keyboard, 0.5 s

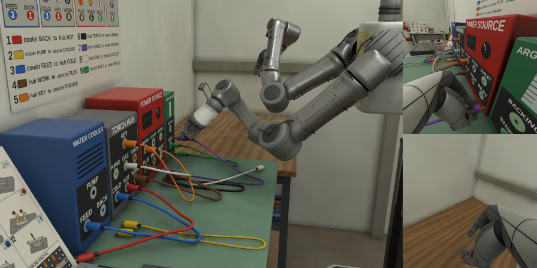R 263 214 1841, -41 91 -12, -21 3 98, 18, tips 15 27 134, 16 75 136, 7 47 80, -11 43 71. L -66 395 1381, -56 80 20, 30 -3 95, 1, tips 17 -38 133, 17 -61 135, 7 -49 68, -11 -47 60. Base. Camera 507, 0 27 96, 100 0 0

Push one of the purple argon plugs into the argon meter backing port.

R> w1 L> a6 r19 w50 q3 l1 x1 thumb -2 13 9 index -3 -12 10 middle 0 -1 -1 ring 0 -1 -1
